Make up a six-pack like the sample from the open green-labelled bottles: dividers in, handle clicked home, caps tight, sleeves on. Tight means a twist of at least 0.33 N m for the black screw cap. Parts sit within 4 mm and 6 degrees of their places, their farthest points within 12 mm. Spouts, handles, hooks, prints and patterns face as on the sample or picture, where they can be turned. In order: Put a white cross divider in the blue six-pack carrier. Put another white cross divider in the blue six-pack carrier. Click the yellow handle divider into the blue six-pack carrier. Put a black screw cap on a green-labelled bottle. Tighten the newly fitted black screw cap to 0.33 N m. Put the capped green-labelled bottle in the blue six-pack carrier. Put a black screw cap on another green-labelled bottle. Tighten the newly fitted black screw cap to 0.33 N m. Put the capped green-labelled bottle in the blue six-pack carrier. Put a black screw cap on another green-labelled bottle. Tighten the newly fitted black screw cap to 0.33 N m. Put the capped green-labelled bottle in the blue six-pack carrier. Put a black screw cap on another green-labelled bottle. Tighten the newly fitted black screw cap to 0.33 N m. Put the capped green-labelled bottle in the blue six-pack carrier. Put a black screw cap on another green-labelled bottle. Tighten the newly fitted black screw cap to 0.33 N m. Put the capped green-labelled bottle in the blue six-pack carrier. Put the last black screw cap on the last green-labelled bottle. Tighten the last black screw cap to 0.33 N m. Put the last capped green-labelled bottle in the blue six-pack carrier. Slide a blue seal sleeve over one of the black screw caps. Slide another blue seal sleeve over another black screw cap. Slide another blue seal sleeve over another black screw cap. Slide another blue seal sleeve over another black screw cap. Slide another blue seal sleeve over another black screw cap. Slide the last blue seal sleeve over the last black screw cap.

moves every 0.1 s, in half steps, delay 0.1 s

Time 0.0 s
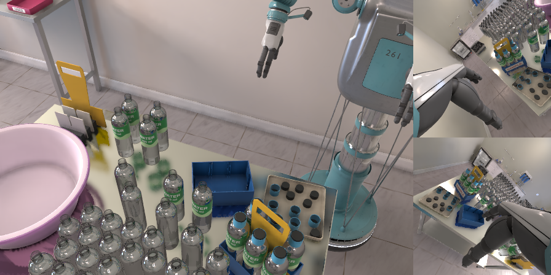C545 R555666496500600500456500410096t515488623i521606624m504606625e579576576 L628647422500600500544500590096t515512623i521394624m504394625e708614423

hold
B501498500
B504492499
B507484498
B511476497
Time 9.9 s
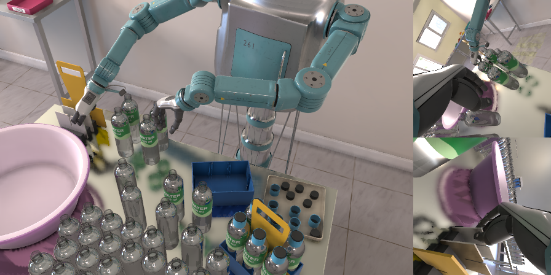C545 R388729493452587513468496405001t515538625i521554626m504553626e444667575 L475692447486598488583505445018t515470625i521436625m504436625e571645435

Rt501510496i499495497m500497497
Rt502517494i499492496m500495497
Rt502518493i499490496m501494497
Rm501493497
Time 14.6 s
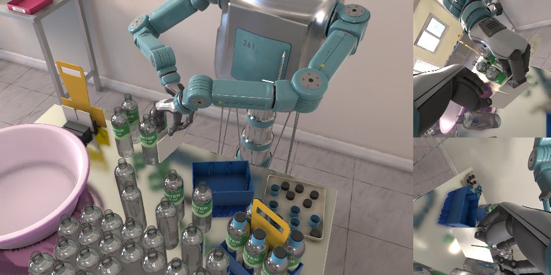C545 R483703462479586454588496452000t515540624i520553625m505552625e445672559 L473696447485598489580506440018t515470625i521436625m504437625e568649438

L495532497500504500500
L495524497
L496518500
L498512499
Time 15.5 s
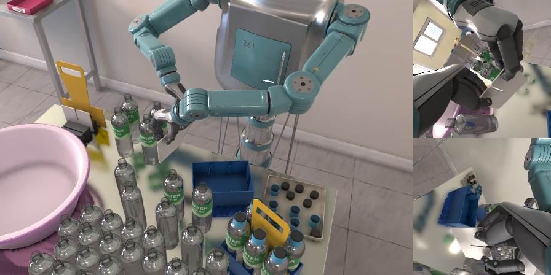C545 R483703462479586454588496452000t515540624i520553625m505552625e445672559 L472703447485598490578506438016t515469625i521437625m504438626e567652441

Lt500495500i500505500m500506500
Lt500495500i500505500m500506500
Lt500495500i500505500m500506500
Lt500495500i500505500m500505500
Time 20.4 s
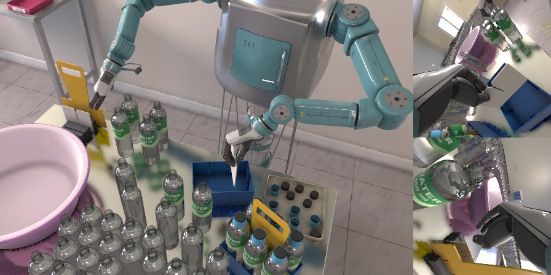C545 R402715500451587508477496403015t515531624i521562625m504561625e442654588 L527708428495598483600505502000t515460624i521447625m504447626e625652427

R465534513502518501500
R480518506500512500500
hold
L500500500
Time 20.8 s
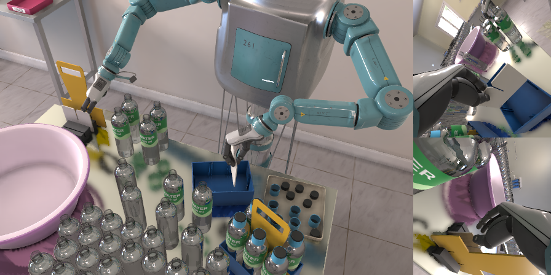C545 R397720502452587513468496405015t515531624i521562625m504561625e443658586 L527708428495598483600505502000t515460624i521447625m504447626e625652427

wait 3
Lm501508496
hold
hold
L500502500
L500506500497500501500
L501510498
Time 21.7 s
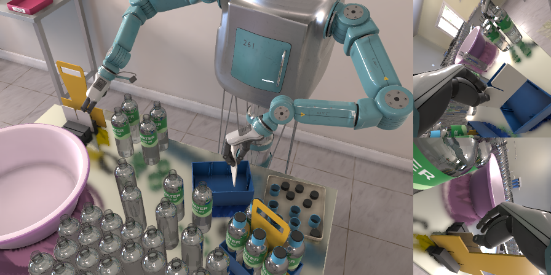C545 R397720502452586513468496405015t515531624i521562625m504561625e443658586 L527708428495598483600505502000t515460624i521447625m504447625e625652427

L500510500497502501500
L500510500
L500510500
L500512500
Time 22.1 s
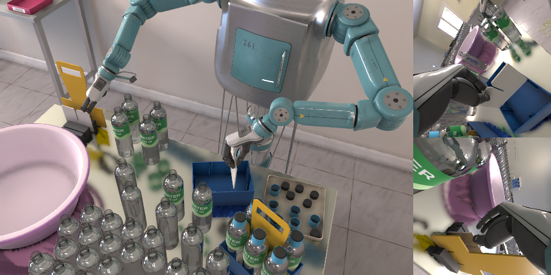C545 R397720502452586513468496405015t515531624i521562625m504561625e443658586 L527711428495598481600505501000t515460624i521447625m504447625e625654427

L500512500
L500510500
L500510500
L500508500
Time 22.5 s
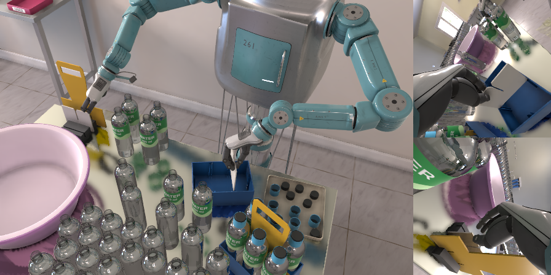C545 R397720502452586513468496405015t515531624i521562625m504561625e443658586 L527713428495598481600506501000t515460624i521447625m504447625e624655428

hold
hold
hold
R494508501 L500510500
R491516504 L500522500
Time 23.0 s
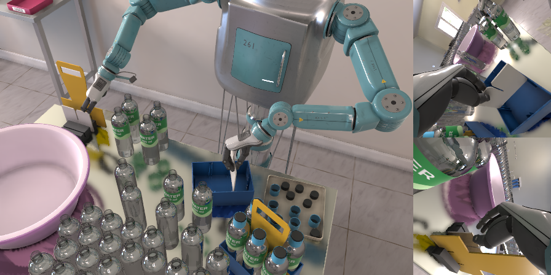C545 R397720502452586513468496405015t515531624i521562625m504561625e443659586 L527714428495598481600506501000t515460624i521447625m504447625e624655428

R486522503 L500536500
R483526504500502500500 L500546500
R483526504 L500550500
R486526503 L500546500
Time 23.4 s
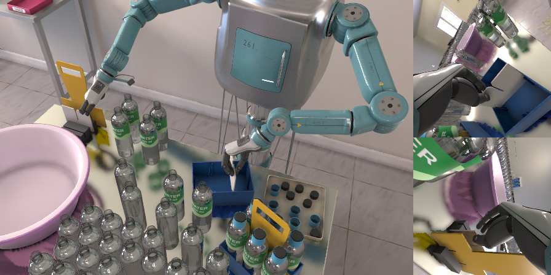C545 R394725502452587514467496406015t515531624i521562625m504561625e444661585 L527722428495598481600505502000t515460624i521447625m504447625e623660429

R489522502 L500534500
R491516504t500503500i500498500m500497500 L500524500
R494508501t500505500i500495500m500495500 L500516500
Rt500505500m500495500 L500512500t501486495i499508497m500506497
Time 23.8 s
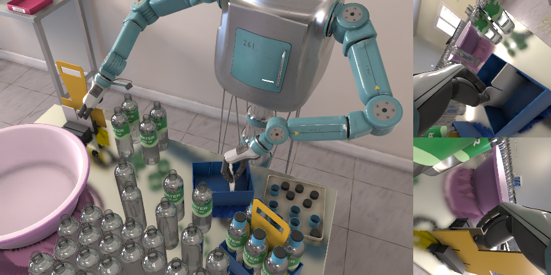C545 R392729503452587514467496406013t515533624i521561625m505560626e445663584 L527729428495598481600505501000t515460624i521447625m504447625e623663431

Rt500505500i500495500m500494500 Lt500495499i500503499m500502499
Rt500504500i500495500m500494500 L502504501t500501500i500499500m500499500
Rt500504500i500495500m500495500 Lt500501500i500499500
Rt500501500i500497500m500499499 Lt500502500i500498500m500498500
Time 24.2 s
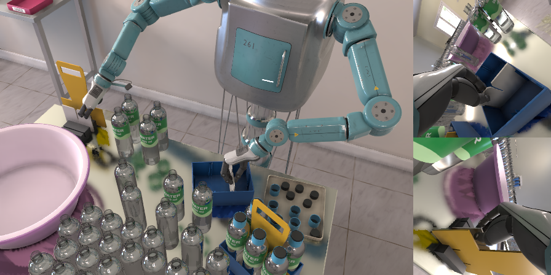C545 R392729503452586513467496406001t515538625i521554626m504553626e445663584 L527730428495598481600506501000t515461625i522446625m504446626e623663431

Rt501507497i500496498m500498498 L500502500t500502500i500498500m500497500
Rt502515494i499493496m500496497 Lt500505500i500494500m500493500
Rt502518493i499490495m500494497 Lt500506500i500493500m500493500
Li500495500
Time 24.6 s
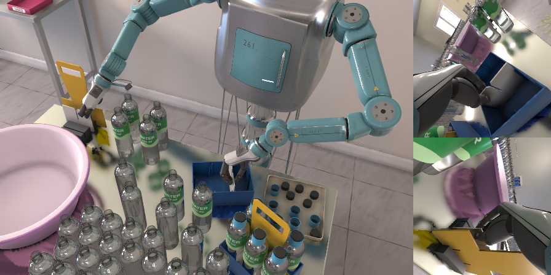C545 R392729503452586514467496406000t515540624i521553625m504553625e445663584 L527730428495598481600505501009t515465625i521441625m504441626e623663431

Rm500494497
hold
hold
hold
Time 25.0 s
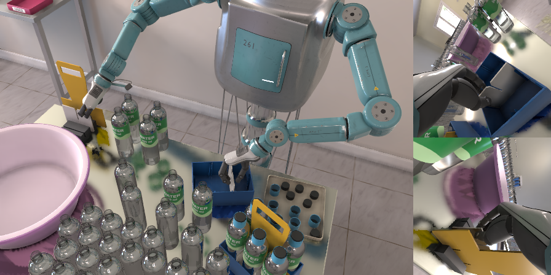C545 R392729503452586514467496406000t515540624i521553625m504553625e445663584 L527730428495598481600505501015t515468625i522438625m504438626e623663431

hold
hold
hold
hold
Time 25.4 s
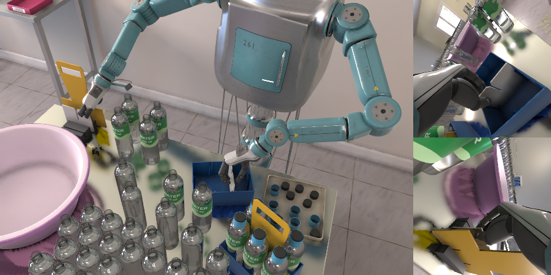C545 R392729503452586514467496406000t515540624i521553625m504553625e445663584 L527730428495598481600506501015t515468625i522438625m504438626e623663431

hold
hold
R500490500
R500476500
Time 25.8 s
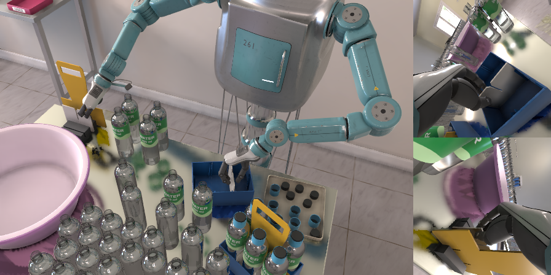C545 R392729503452587514467496406000t515540624i521553625m504553625e445663584 L527730428495598481600505501015t515468625i522438625m504438626e623663431

R500454500
R503432499500498500500
R516414494500492500500
R532406487500484500500
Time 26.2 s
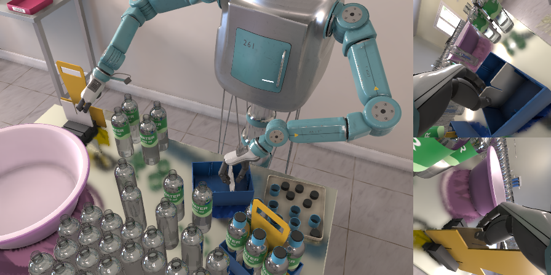C545 R392717503451586513468496405000t515540624i521553625m504553625e442655587 L527730428495598481600505501015t515468625i522438625m504438626e623663431

R552410478500476500500
R566418471500468500500
R573424468500464500500
R574426469500464500500
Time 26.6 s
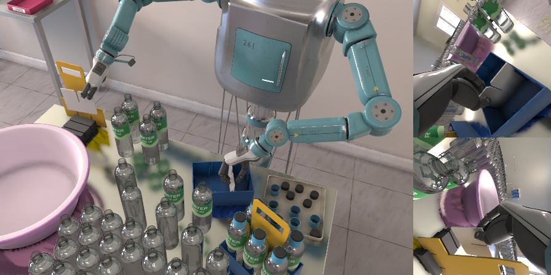C545 R404699497449586503487496401000t515540624i521553625m504553625e440643590 L527730428495598481600505501015t515468625i522438625m504438626e623663431

R574428469501464498500
R575428467501462498500
R578430467498462499500
R583436470498464499500 L500498500t500502500i500498501m500499500
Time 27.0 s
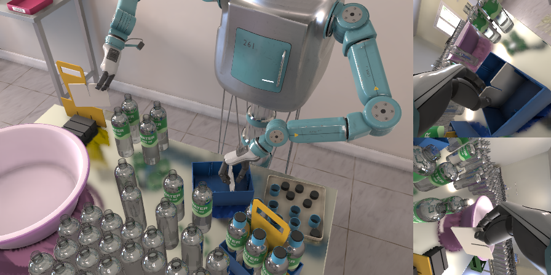C545 R420684490450586490514497401000t515540624i521553625m504553625e439639590 L527730428495598481600505501015t515468625i522438625m504438626e623663431

R588442470500466500500 L501488503
R591450468500466500500 L498474506i500499500
R596458469500466500500 L488454511500506500500
R599466471501466498500 L472436518500516500500
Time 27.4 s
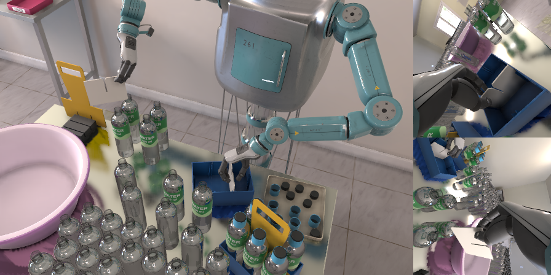C545 R439672483454586478538496408000t515540624i521553625m504553625e438645583 L527727429495598481600506501018t515470625i522436626m504437626e623661430

R599480471501466498500 L449428524500526500500e457452475
R599498468500466500500 L432430528501532498500
R594524465500466500500 L421438528501530498500
R583546463498466499500 L412446530501528498500
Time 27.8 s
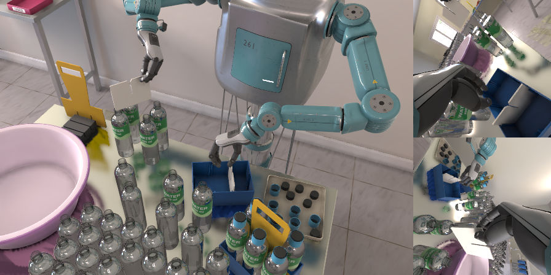C545 R461669476461586467560497420000t515540624i521553625m504553625e437654569 L515712434492598482598505482018t515470625i522436625m504437626e610652425

R569570463498466499500 L408450529502528501500
R555586466500468500500 L407452531502528501500
R546594468500472500500t501516494m501493497 L406456528500526500500
R541592469498474499500 L406458528500524500500
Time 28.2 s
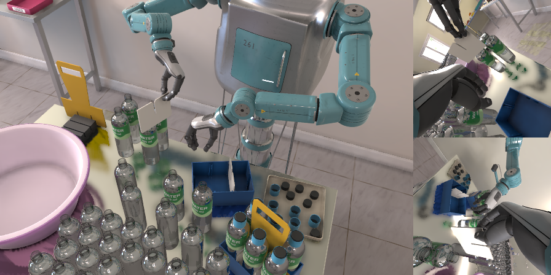C545 R475685468470586459577497437000t515540624i521553625m504553625e441665562 L496702441489598485593505462018t515470625i522436625m504437626e590647427

R534582472498476499500 L413460528500524500500
R528568478500480500500 L423464524500522500500
R519548486500486500500 L444474517500514500500
R513530491500492500500 L466484509500508500500
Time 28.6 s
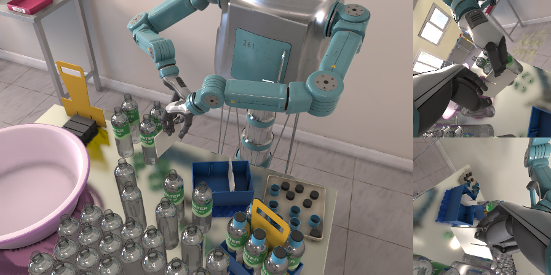C545 R482701463477586455586497450000t515540624i521553625m504553625e445672559 L478694446487598488585505448018t515470625i522436625m504437626e573644434

L483492504
R503504499
hold
hold
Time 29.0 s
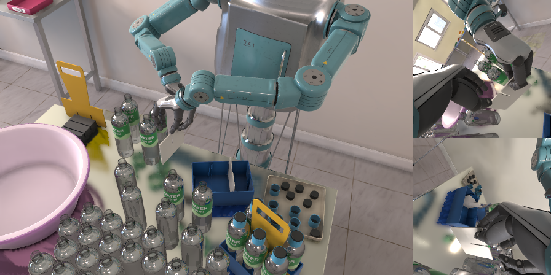C545 R483704462478586454588496452000t515540624i521553625m504553625e446673559 L475692447487598488584505446018t515470625i522436625m504437626e571644435

hold
hold
hold
L503502499
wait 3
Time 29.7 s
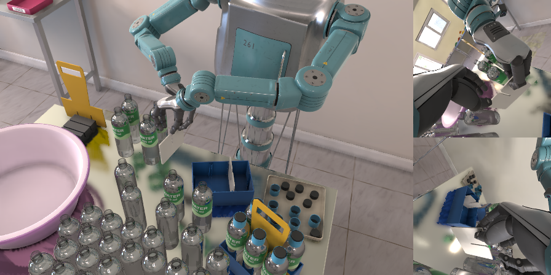C545 R483704462478586454587496452000t515540624i521553625m504553625e446673559 L475692447487598488584505446018t515470625i522436625m504437626e572644435

L497508498500502500500
L495518497503504499500
L492528497504504498500
L490532496501504498500
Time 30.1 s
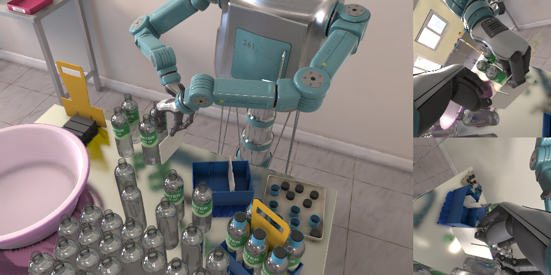C545 R483704462478586454587496452000t515540624i521553625m504553625e446673559 L474696447487599490583505444018t515470625i522436625m504437626e570646437

L492534497e488512511
L495532497e490510508
L497526498500500500500
L498520499
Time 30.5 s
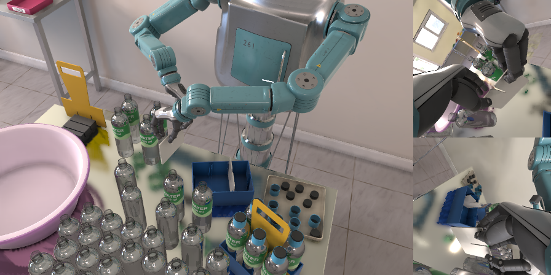C545 R483704462478586454587496452000t515540624i521553625m504553625e446673559 L473702446488599490582504443018t515470625i522436625m504437626e568649439

L498512499
hold
hold
Lt500496500i500503500m500504500
Lt500494500i500505500m500506500
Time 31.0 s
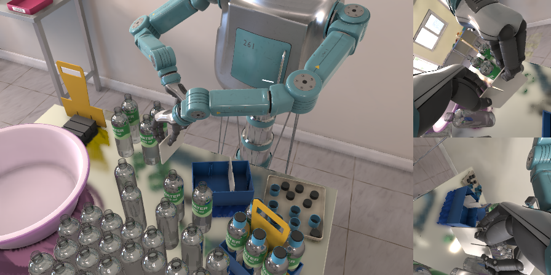C545 R483704462478586454587496452000t515540624i521553625m504553625e446673559 L473704446487599490582505443018t515470625i522437625m504437626e568650439

Lt500494500m500506500
Lt500494500i500505500m500506500
Lt500494500i500505500m500506500
Lt500494500i500505500m500506500
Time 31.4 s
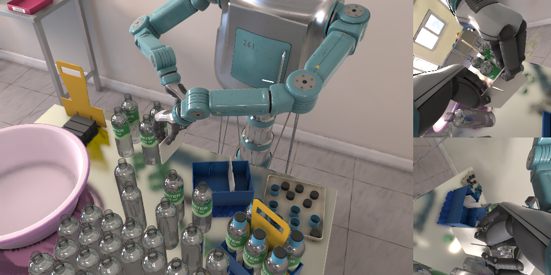C545 R483704462478586454587496452000t515540624i521553625m504553625e446673559 L473704446487599490582505443004t515463625i522442626m504444626e568650439

Li500506500
Lt501494498i499502499m500503498
Lt501487495i499505497m501505497
Lt502481492i499509495m501507496
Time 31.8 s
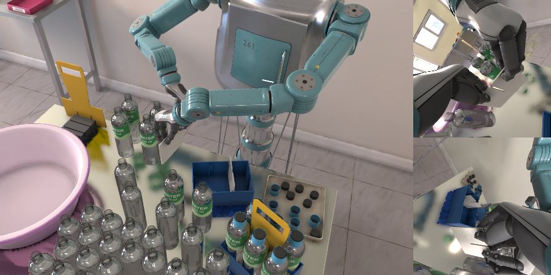C545 R483704462478586454587496452000t515540624i521553625m504553625e446673559 L473704446487599490582505443000t515461625i521446626m504447626e568650439

Lt502480492i499511496m501508496
Rt500512495i499493497m500494497 Li499510496
Rt500504499i500498499m500498499
Rt500499500i500501500m500501500
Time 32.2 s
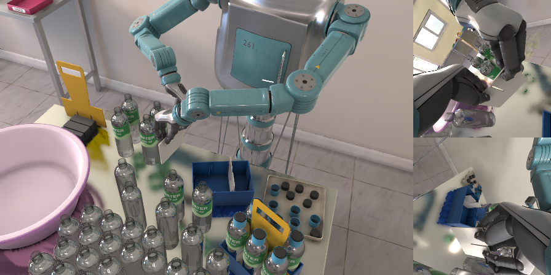C545 R483704462478586454587496452000t515540624i521553625m504553625e446673559 L473704446487599490582505443000t515459624i521447625m505447626e568650439

Rt500499500i500501500m500502500
Rt500498500i500502500m500502500
Rt500498500i500502500m500502500
Rt500494500i500506500m500507500
hold
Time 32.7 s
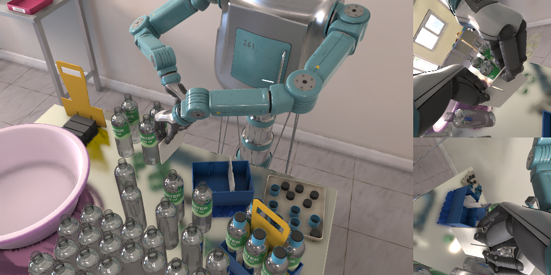C545 R483704462478586454587496452007t515535624i521557625m504557626e446673559 L473704446487599490582505443000t515459624i521447625m505447626e568650439

hold
hold
R500498500i500501500
R504488505
R505478510
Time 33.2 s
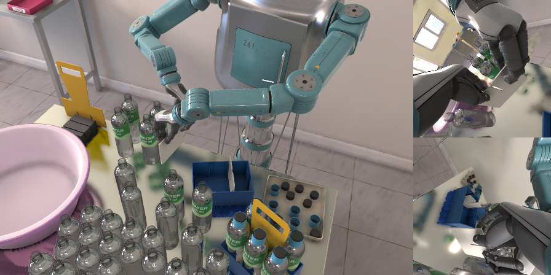C545 R483703462478586454587496452015t515532624i521561625m504561626e446673559 L473704446487599490582505443000t515459624i521447625m505447626e568650439

R506468516
R507466519 L501500498
R494474517501504498500 L508500495500496500500
R475486517500510496500 L517500492500492500500
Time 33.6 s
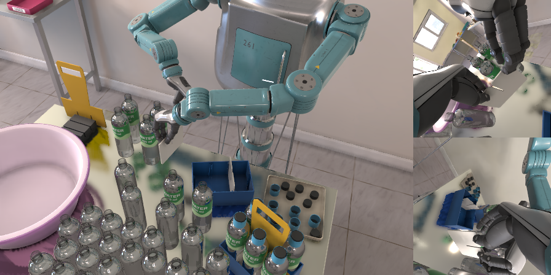C545 R485697465478586454587496451015t515532624i521561625m504562626e444670561 L473704446487599490582505443000t515459624i521447625m505447626e568650439

R452488524503520492500 L531502484500486500500
R431482534503528488500 L546504477500478500500
R417478542504532486500 L560508472499470502500
R410478545504534486500 L567508469499468502500e577488461
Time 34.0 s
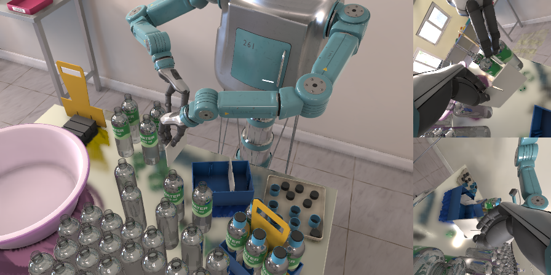C545 R473694472477589459578492438015t515532624i521561625m504562626e441662573 L481705442489599488589504455000t515459624i521447625m505447626e579649432

R408478544504536486500 L571508467500466500500
R408478544504536486500 L571508467500466500500
R408476544504536486500 L571508467500466500500
R408476544506536487500 L569508466500466500500
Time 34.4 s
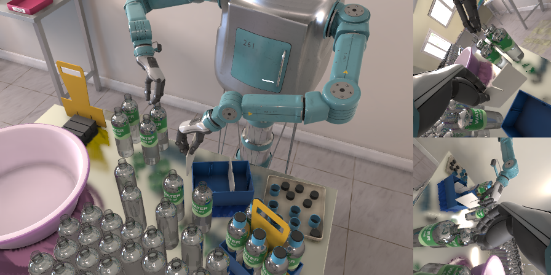C545 R453689481478592468558486420015t515532624i521561625m504562626e439646587 L496706435491598484597505478000t515459624i521447625m505447626e595648426

R408476544506536487500 L563508469500468500500
R407478545504536486500 L554508475500474500500
R407478545504536486500 L538504481500482500500
R407478545504536486500 L524502489500488500500
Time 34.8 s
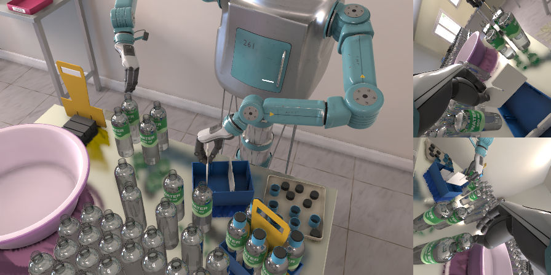C545 R434684491480595477534485407015t515532624i521561625m504562626e441628595 L508708429494598482600506498000t515459624i521447625m505447626e607650425

R407478545504536486500 L510500495
R407478545504536486500
R407478545506536487500
R407478545506536487500
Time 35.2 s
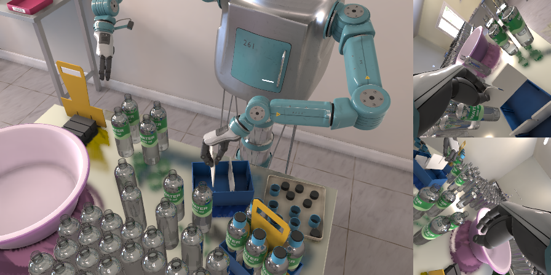C545 R415679501485598484506485401015t515532624i521561625m504562626e443620597 L511708428495598482600506502000t515459624i521447625m505447626e608651425

R407478545504536486500
R410476545504536486500
R414478542505534489500
R420482539505532489500
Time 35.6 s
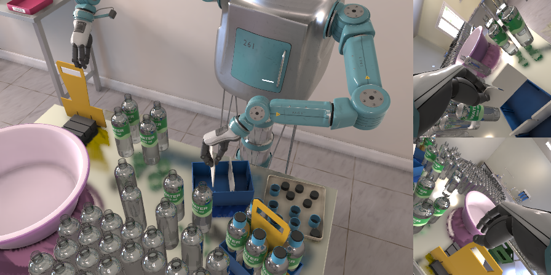C545 R395674511493599490479489403015t515532624i521561625m504562626e443621597 L511708428495598482600506502000t515459624i521447625m505447626e608651425

R438488530504524490500
R461492520503516495500
R482496510
R496498502500502500500
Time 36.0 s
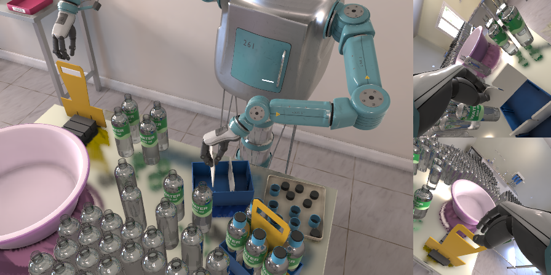C545 R384672517497600494464493407015t515532624i521561625m504562626e441627595 L510708428495598482600506502000t515459624i521447625m505447626e608651425

hold
R500500500
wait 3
L501502498498500499500
L502504497496500495500
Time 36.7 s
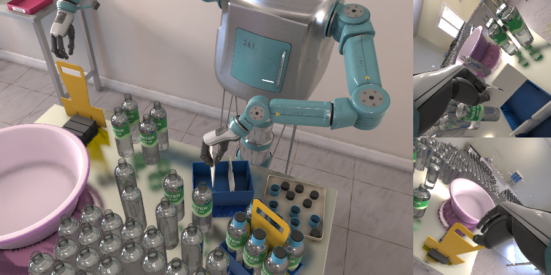C545 R384672517497600493464493407015t515532624i521561625m504562626e441627595 L511708428495598482600506502000t515459624i521447625m505447626e608651425

L502508497496500495500i500509496m500509495
L501510498
L500512500
L500510500
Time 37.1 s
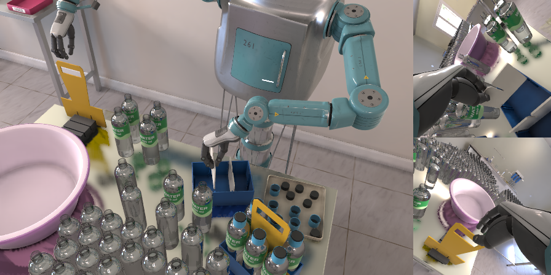C545 R384672517497600493464493407015t515532624i521561625m504562626e441627595 L511710427497598480600503502000t515459624i522446625m504447626e607651425

L500510500
L500512500
L500512500
L500510500
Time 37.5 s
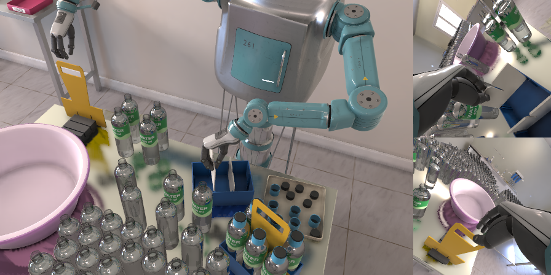C545 R384672517497600493464493407015t515532624i521561625m504562626e441626595 L511712427497598480600503502000t515459625i522446625m504447626e607653426

L500508500
hold
hold
Lt501481493i498508497m501508496
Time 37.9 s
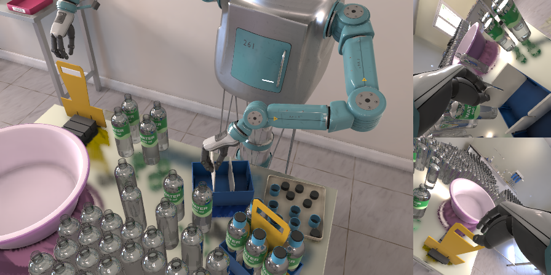C545 R384672517497600493464493407015t515532624i521561625m504562626e441626595 L511713427497598480600503502000t515459625i522446625m505447626e607653426

hold
R498504499
R498512496
R498520496
R496528495
R496532495
